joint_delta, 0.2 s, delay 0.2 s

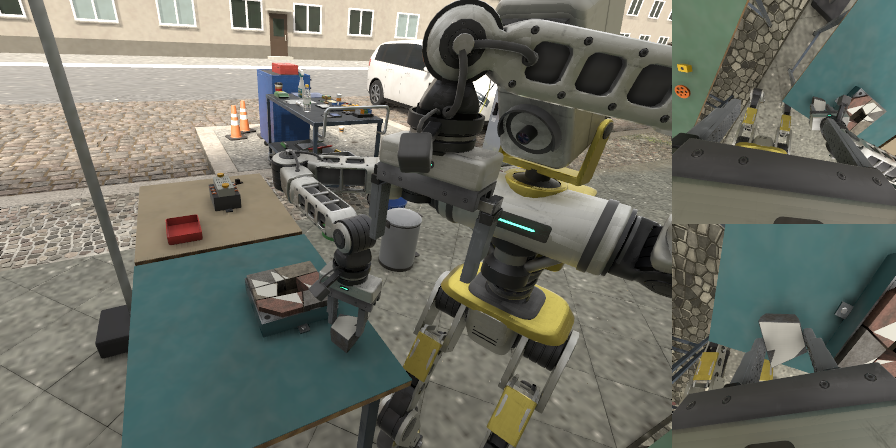R joints 87 58 -93 133 -95 88 62, 316 -191 76, 0 -1 -100, 24 -97 1, 52. L joints 138 2 -106 67 139 -98 61, 403 -26 373, 0 0 -100, 0 -100 0, 110. Torso joints 355. Base. Camera 721 123 582, -66 -58 -48, -68 73 5

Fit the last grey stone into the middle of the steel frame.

R531707551503565545477490 L500501500501500501500500 B500500500
